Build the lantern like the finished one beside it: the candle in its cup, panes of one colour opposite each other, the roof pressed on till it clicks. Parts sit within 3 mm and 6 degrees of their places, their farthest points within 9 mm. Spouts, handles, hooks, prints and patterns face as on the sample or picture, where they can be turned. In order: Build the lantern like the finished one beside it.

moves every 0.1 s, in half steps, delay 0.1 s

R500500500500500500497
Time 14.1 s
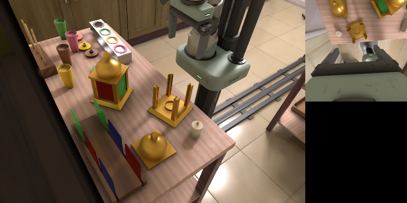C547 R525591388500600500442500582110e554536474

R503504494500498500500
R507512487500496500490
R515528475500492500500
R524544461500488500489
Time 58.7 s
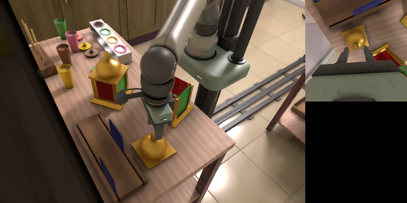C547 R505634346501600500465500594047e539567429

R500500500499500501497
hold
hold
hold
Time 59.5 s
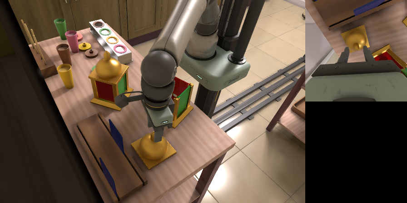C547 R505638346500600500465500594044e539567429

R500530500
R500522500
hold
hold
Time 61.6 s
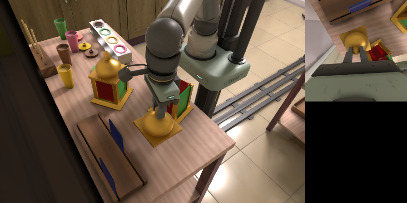C547 R508616354500600499462501593021e542556439

R526430571501488499500
R532454586500482500500
R536476596500478500500
R534492597500478500500
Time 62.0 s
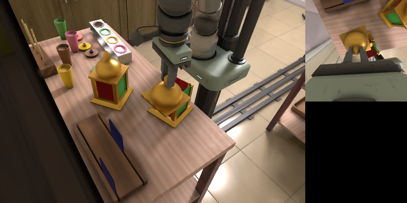C547 R515605372500600499450501587021e548543457

R532506589500480500500
R528514573500484500500
R517520541501490499500
R507524516
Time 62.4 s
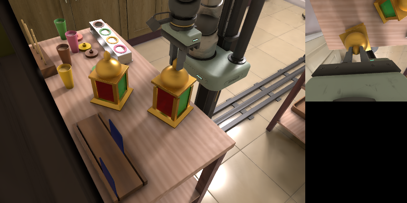C547 R521608388500600499440501580021e554536472

R500516503
R500504500
hold
hold
R500506500
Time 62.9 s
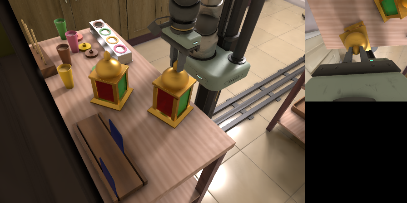C547 R521610388501600499440501580021e554536472

R500512500501500501500
R500514500
R500514500
R500514500
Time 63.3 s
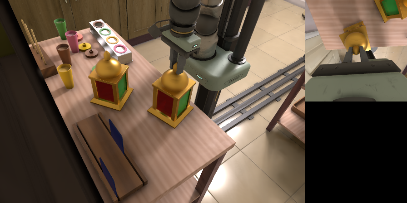C547 R521613388500600500440500580021e553537471

R500514500
R500514500
R501518501
R500524500
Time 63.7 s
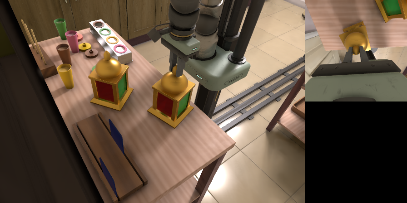C547 R521614388500600500440500580021e553537470

R501530501
hold
hold
hold
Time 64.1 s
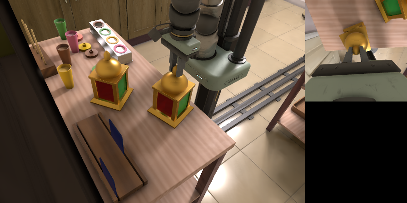C547 R521614388499600499440501580021e554537471

R501522501
R501512501
R501504501
R501498501
R501496501
hold
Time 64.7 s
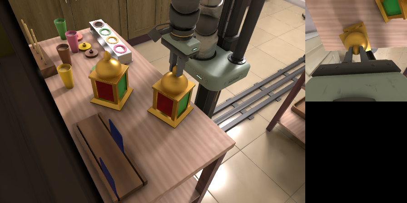C547 R521614388500600499440500580021e554537471

hold
R500498500500500500500
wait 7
R500500500500500500524
hold
hold
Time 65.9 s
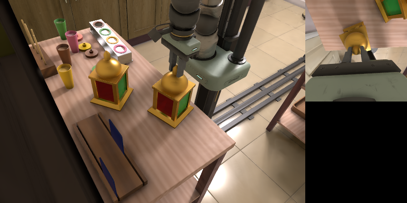C547 R521614388500600499440500580045e554537471

hold
R500498500
R500486500
R500472500501500499500
R500452500
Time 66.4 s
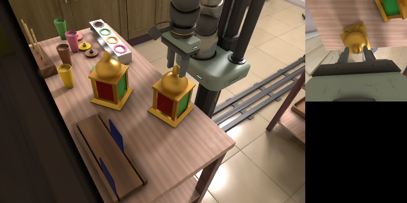C547 R521611388500600500440500580045e554537471

R500438500
R501430501
R500434500
R500452500
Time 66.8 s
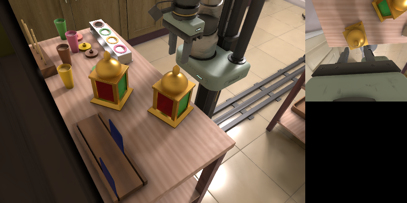C547 R521597388500600500440500580045e554536473

R500472500
R500486500
hold
hold
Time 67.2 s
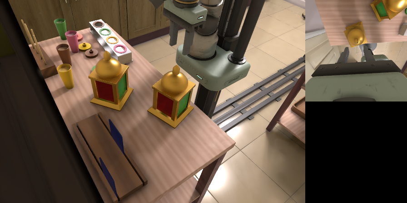C547 R521593388500600500440500580045e554536473

hold
hold
hold
hold
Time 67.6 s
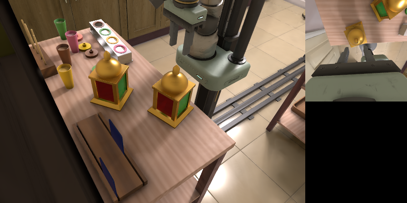C547 R521593388500600500440500580045e554536473

hold
hold
hold
hold
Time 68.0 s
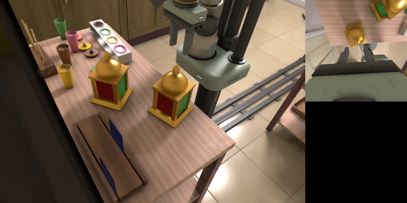C547 R521593388500600500440500580045e554536473

done
